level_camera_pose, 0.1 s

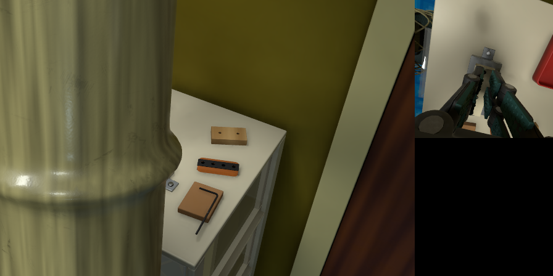R -121 491 617, -1 100 0, 48 0 88, 13. Camera 1446, 4 63 78, 100 -7 0
R470623404499600500548500588013

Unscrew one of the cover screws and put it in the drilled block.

R470623404499600500556500583013
